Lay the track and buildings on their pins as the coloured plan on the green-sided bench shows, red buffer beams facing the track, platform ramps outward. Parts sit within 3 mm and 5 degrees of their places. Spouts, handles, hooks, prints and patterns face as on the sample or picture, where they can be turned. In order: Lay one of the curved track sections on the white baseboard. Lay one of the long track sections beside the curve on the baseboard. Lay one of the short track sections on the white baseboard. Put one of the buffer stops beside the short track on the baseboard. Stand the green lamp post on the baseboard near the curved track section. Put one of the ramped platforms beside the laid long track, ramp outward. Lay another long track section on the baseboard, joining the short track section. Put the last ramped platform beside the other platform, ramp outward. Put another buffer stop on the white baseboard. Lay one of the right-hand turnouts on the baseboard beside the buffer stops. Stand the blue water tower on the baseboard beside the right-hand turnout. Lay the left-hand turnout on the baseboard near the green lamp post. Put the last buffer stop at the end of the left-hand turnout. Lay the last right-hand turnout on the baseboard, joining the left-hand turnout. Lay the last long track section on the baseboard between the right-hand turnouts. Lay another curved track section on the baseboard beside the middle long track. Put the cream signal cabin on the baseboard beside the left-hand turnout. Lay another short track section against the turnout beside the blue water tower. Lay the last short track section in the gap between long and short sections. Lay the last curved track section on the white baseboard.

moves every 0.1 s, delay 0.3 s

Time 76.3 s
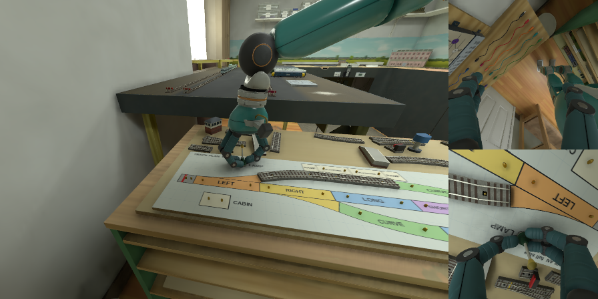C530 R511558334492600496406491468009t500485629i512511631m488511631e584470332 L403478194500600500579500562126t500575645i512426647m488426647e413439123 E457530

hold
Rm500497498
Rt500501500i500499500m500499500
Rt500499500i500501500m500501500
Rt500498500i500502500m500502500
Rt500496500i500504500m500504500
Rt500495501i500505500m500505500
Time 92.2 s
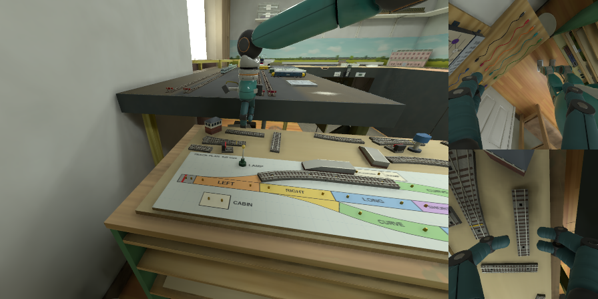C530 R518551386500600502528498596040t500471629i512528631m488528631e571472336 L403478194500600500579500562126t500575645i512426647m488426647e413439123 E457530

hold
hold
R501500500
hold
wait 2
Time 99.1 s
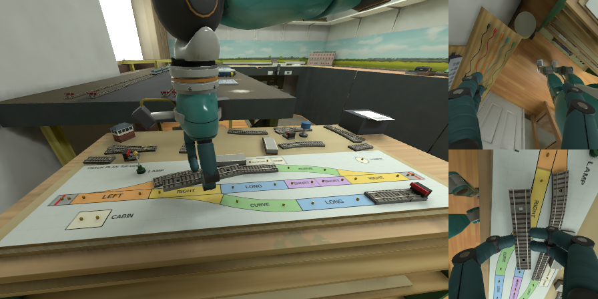C529 R492549308500600503468497595020t500480630i512517631m488517631e560475337 L404481194501600500579500562126t500575645i512426647m488426647e415442124 E457530

B478472449
Rt500510494m500492497 B481476456
B487482468
B493490483
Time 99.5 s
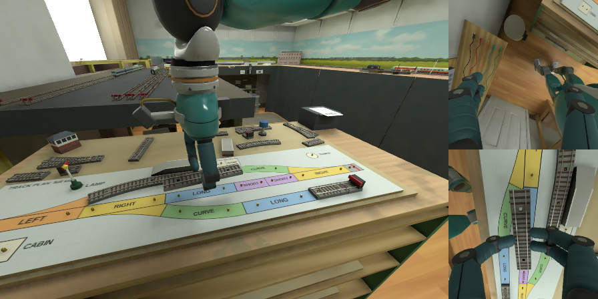C529 R498543311500600503467497595020t500480630i512517631m488517631e565470340 L412476197500600499578500562126t500575645i512426647m488426647e421437126 E457530

hold
hold
hold
hold
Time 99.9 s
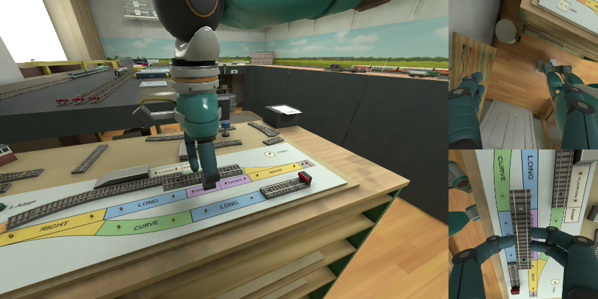C530 R494545303499600503468497595020t500480630i512517631m488517632e561471331 L407477188500600499579501562126t500575645i512426647m488426647e416438118 E457530

hold
hold
hold
R504502498
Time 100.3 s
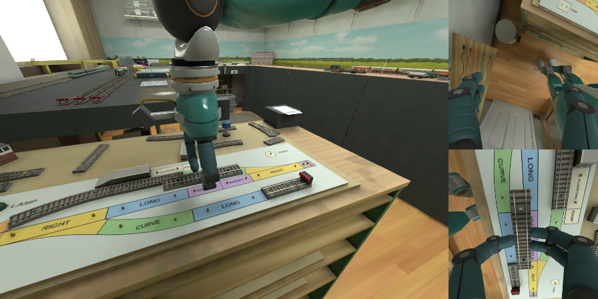C530 R494545302500600503468497595020t500480630i512517631m488517632e561471331 L406477188500600500579500562126t500575645i512426647m488426647e417438118 E457530

R509504496
R517508493500499500500
R522510490
R522512490499499499500
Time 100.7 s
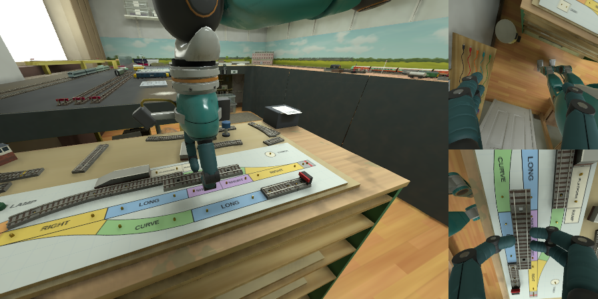C530 R494545302500600503468497595020t500480630i512517631m488517632e561471331 L406477188500600500579500562126t500575645i512426647m488426647e416438117 E457530

R518512492
R511512496500499500500
R505511498
R502509499
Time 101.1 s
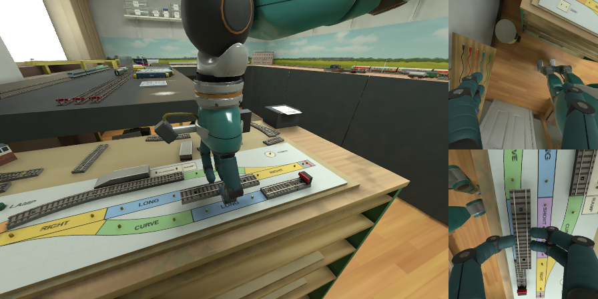C530 R502549298500600502466498594020t500480630i512517631m488517632e567473331 L406477188500600500579500562126t500575645i512426647m488426647e416438117 E457530

R500508500
R500506500
R500505500
R500505500
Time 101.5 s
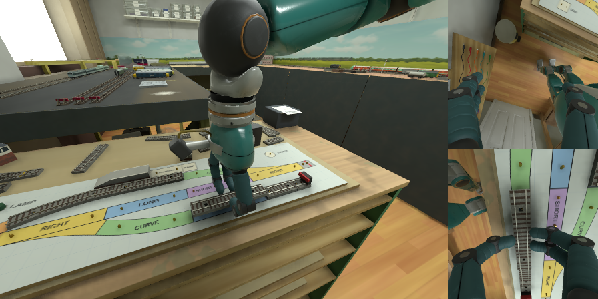C530 R505554297500600502466498594020t500480630i512517631m488517632e569475330 L406477188500600500579500562126t500575645i512426647m488426647e416438117 E457530

R501504500
R501502500
hold
hold
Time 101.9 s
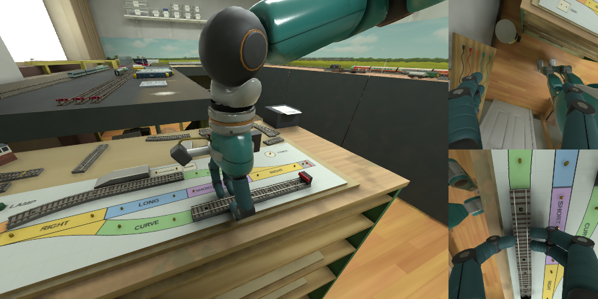C530 R505556297500600502466498594020t500480630i512517631m488517632e568477330 L406477188500600500579500562126t500575645i512426647m488426647e416438117 E457530

Rt500505497i500496499m500496498
Rt500500501i500499500m500499500
Rt500498500i500502500m500502500
Rt500497500i500503500m500503500
Rt500495500i500505500m500505500
Rt500492500i500508500m500510500
Ri500508499m500509499
hold
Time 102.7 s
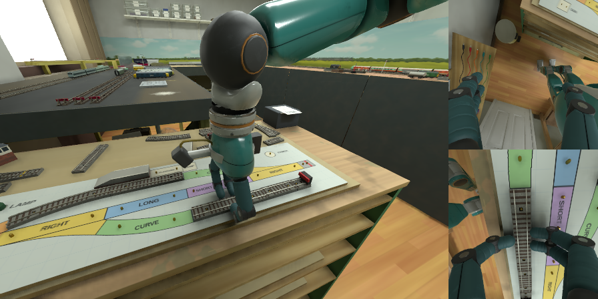C530 R506557297500600502466498594023t500478630i512518631m488518632e569477330 L406477188500600500579500562126t500575645i512426647m488426647e416438117 E457530

hold
Rm500501500
hold
Rt500501500
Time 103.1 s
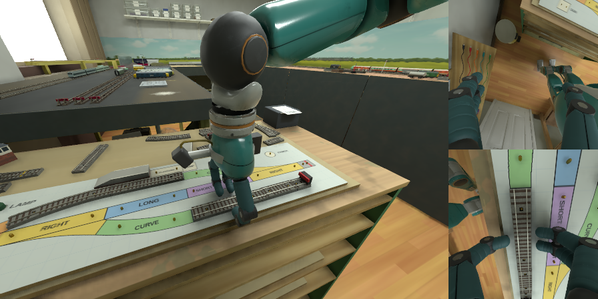C530 R506557297500600502466498594039t500471630i512526631m488527631e569477330 L406477188500600500579500562126t500575645i512426647m488426647e416438117 E457530

R499497500
R499491500
R497483504500497500500
R494477511500492500500
R488479521500484500500
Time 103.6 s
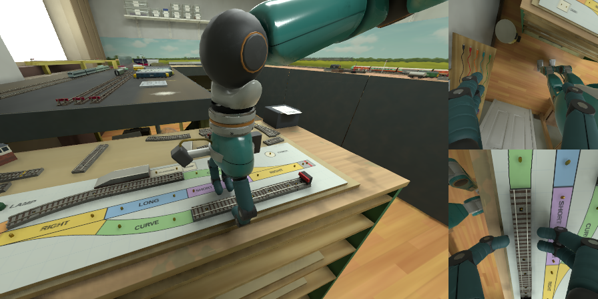C530 R505556297500600502466498594040t500471630i512528630m488528631e569477330 L406477188500600500579500562126t500575645i512426647m488426647e416438117 E457530

R482489531500477500500
R478496538500471500500e491491501
R475499543500467500500
R474500546500465500500
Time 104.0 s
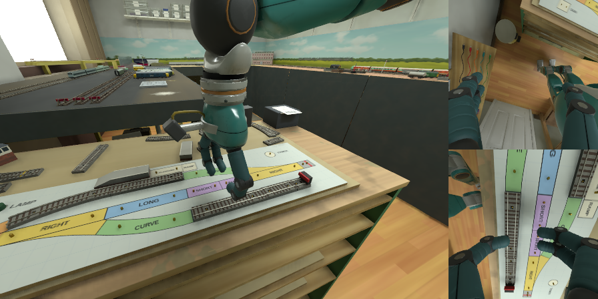C530 R501547304499600502450498587040t500471630i512528630m488528631e569471331 L406477188500600500579500562126t500575645i512426647m488426647e416438117 E457530

R474501546500464500500
R473500546500463500500
R473500545500464500500
R476501542500467500500
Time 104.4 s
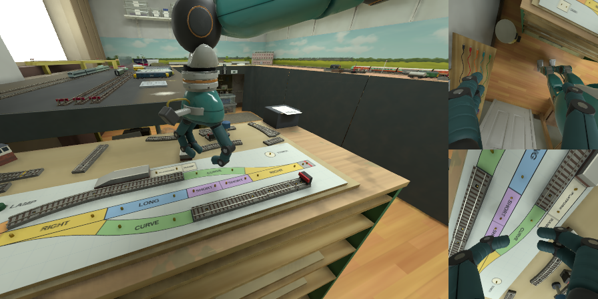C530 R491547322499600501416498554040t500471630i512528630m488528631e564469331 L406477188500600500579500562126t500575645i512426647m488426647e416438117 E457530

R479500538501470500500
R484500529501477500500
R489500519500485501500
R495501510500491501500
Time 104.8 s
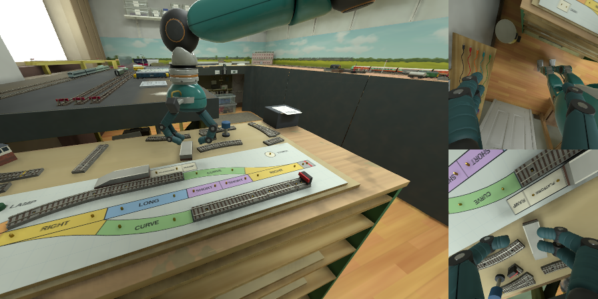C530 R480547341498600500400498506040t500471630i512528630m488528631e554472331 L406477188500600500579500562126t500575645i512426647m488426647e416438117 E457530

R498500504501496500500
hold
hold
hold
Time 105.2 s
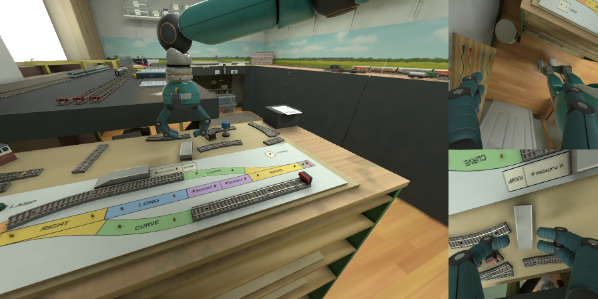C530 R475547348497600499401497486040t500471630i512528630m488528631e548473330 L406477188500600500579500562126t500575645i512426647m488426647e416438117 E457530

hold
hold
R499500500
hold
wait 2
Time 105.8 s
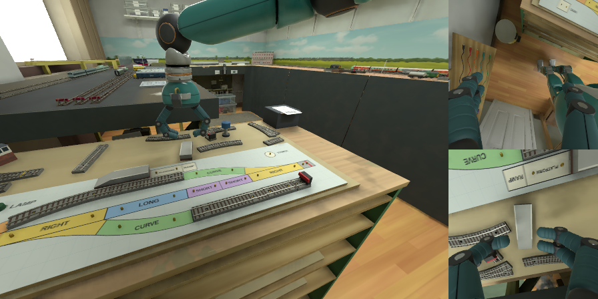C530 R475547348498600500401498485040t500471630i512528630m488528631e548473330 L406477188500600500579500562126t500575645i512426647m488426647e416438117 E457530

R499503500
R499507500
R499512499e497503499
R498514499e496504499
R498514500
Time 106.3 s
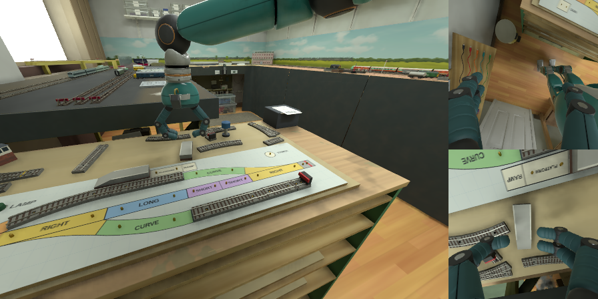C530 R475547348498600500401498485040t500471630i512528630m488528631e547474330 L406477188500600500579500562126t500575645i512426647m488426647e416438117 E457530

R500513500
R500509500
R500506500
hold
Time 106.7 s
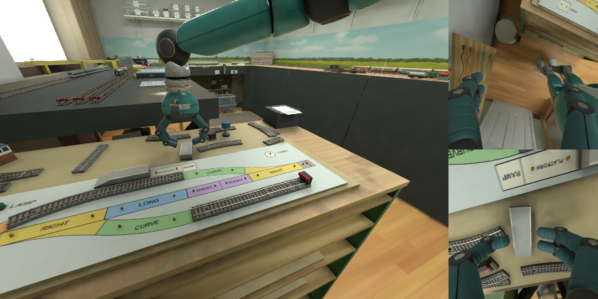C530 R474554348498600500401498485040t500471630i512528630m488528631e546476330 L406477188500600500579500562126t500575645i512426647m488426647e416438117 E457530

R500501500
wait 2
Rt500505500i500495500m500495500
R500501500
Rm500495500
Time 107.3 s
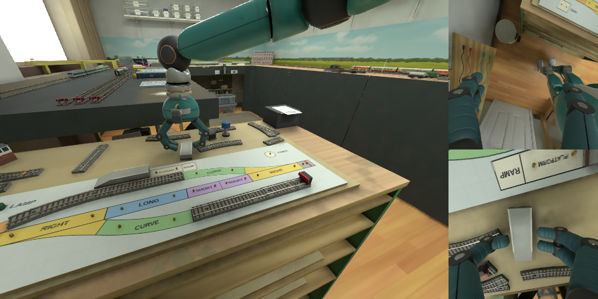C530 R474556348498600500401498485040t500471630i512528630m488528631e545477330 L406477188500600500579500562126t500575645i512426647m488426647e416438117 E457530

Rt500503500i500495501m500495500
Ri500495501m500495500
Rt500502500i500495500m500495500
Rt500499499i500499499m500499499
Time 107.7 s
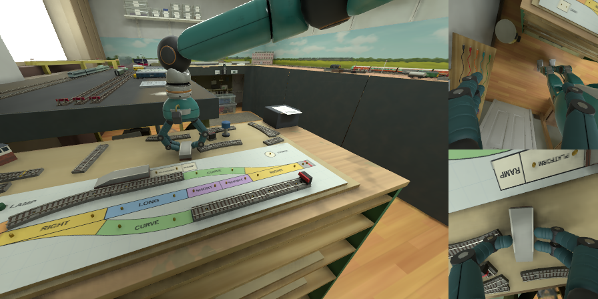C530 R474556348498600500401498485031t500476630i512523630m488524631e545477330 L406477188500600500579500562126t500575645i512426647m488426647e416438117 E457530

Rt500502498i500498498m500497498
R500497500t500502498m500499498
R500490500t500504499i500497499m500497499
R500482500500501501500
R500477499499504500500i500497500m500497500
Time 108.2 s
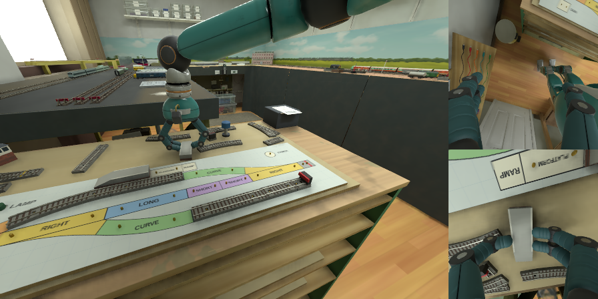C530 R474556348498600500401498485028t500476629i512521631m488521631e545477330 L406477188500600500579500562126t500575645i512426647m488426647e416438117 E457530

R500479497499510500500t500502501i500498501m500498501
R501488495500517500500t500503501i500496501m500496501
R502496492500525500500t500504501i500496501m500496501
R502499491500532500500t500504500i500495500m500495500e503495501
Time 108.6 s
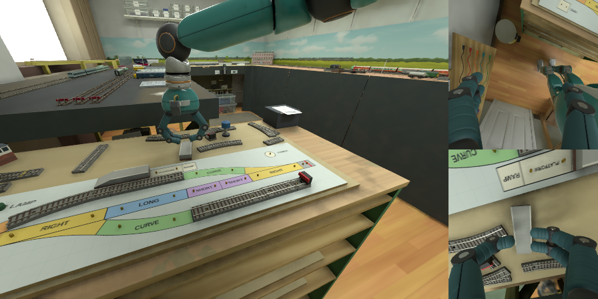C530 R474549348497600500401497488022t500479628i512518630m488518630e547474330 L406477188500600500579500562126t500575645i512426647m488426647e416438117 E457530

R501500493500523500500t500504500i500495500m500495500
Rt500504500i500495500m500495500
Rt500504500i500495500m500495500
R500500500t500504500i500495500m500495500
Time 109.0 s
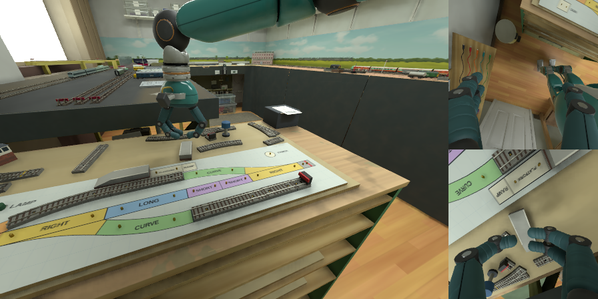C530 R475546345498600500403498523014t500483630i512514631m488514631e548472331 L406477188500600500579500562126t500575645i512426647m488426647e416438117 E457530

Rt500504500i500495500m500495500
Rt500498500i500506500m500506500
R500500501500497500500t500488500i500516500m500515500
R500500502500494500500t500482500i500519500m500519500
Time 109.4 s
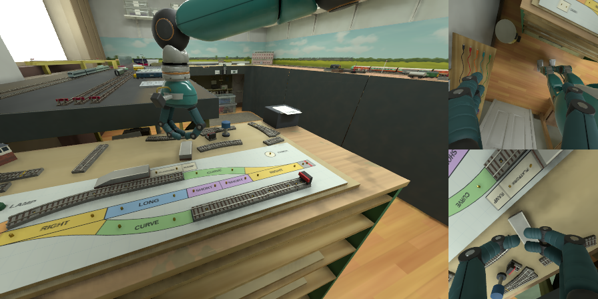C530 R475546344498600500405498530004t500487630i512508631m488508631e548471331 L406477188500600500579500562126t500575645i512426647m488426647e416438117 E457530

R499500504500487500500i500516500m500516500
R499500506500481500500
R499501507500478500500
R499501507500478500500
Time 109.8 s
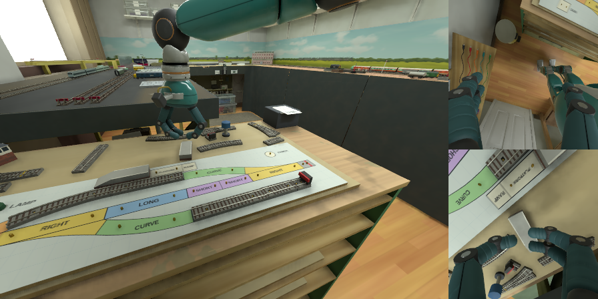C530 R475546344497600500404497527016t500482630i512515631m488515631e548471331 L406477188500600500579500562126t500575645i512426647m488426647e416438117 E457530

R500501505500483500500
R500500503500489500500
R500500502
R500500501500498500500
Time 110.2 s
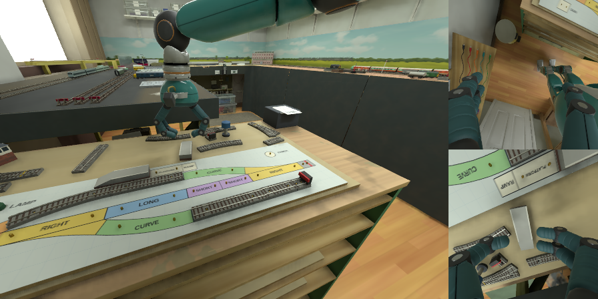C530 R474546347497600500400497496040t500471630i512527631m488527631e547472330 L406477188500600500579500562126t500575645i512426647m488426647e416438117 E457530

R500500500
hold
hold
R499504500
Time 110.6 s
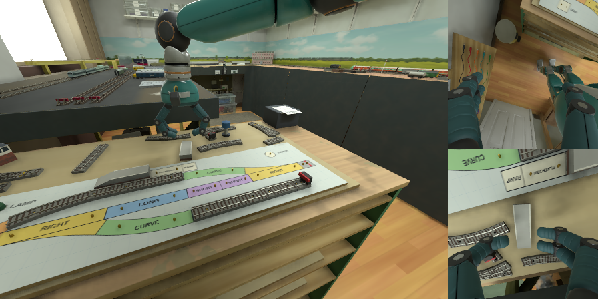C530 R474546348497600499401497486040t500471630i512528631m488528631e547473330 L406477188500600500579500562126t500575645i512426647m488426647e416438117 E457530

R499508499
R499513499501501499500
R499516500
R499516500500500500500
R500513500
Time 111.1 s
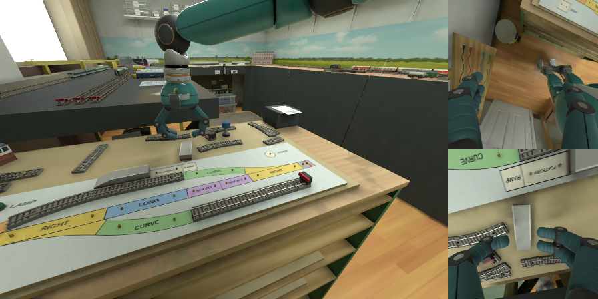C530 R474548348497600499401497485040t500471630i512528631m488528631e547474330 L406477188500600500579500562126t500575645i512426647m488426647e416438117 E457530

R500509500
R500507500
R500504500
hold
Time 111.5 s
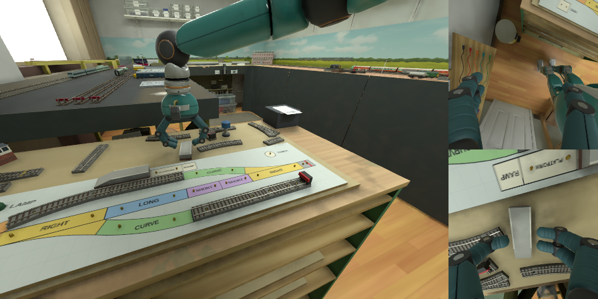C530 R474554348498600500401498486040t500471630i512528631m488528631e545477330 L406477188500600500579500562126t500575645i512426647m488426647e416438117 E457530

hold
Rt500505500i500496500m500497500
Rt500507500i500495500m500495500
R500501500i500495500m500495500
Ri500495500m500495500
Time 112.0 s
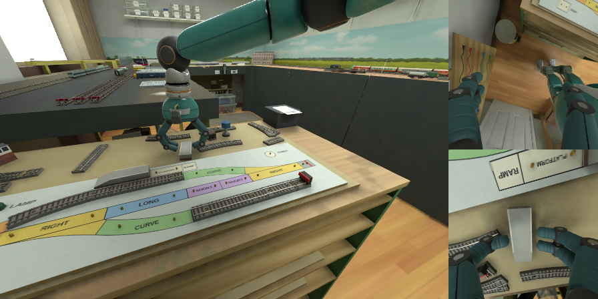C530 R474556348498600500401498486040t500471630i512528631m488528631e545478329 L406477188500600500579500562126t500575645i512426647m488426647e416438117 E457530

Ri500495500m500495500
Rt500498499i500499499m500499499
Rt500502497i500497498m500497498
Rt500507496i500494497m500495497
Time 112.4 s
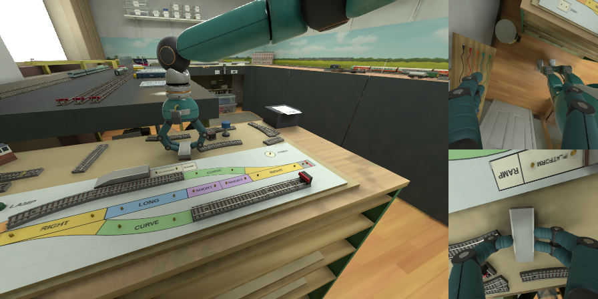C530 R474556348498600500401498486029t500477630i512522631m488523631e545478329 L406477188500600500579500562126t500575645i512426647m488426647e416438117 E457530

R500499500t500509496i500493497m500493497
R500496500
R500492500t500509496i500492497m500492497e500492501
R500485500t500510496
R499480500i500492497m500492498
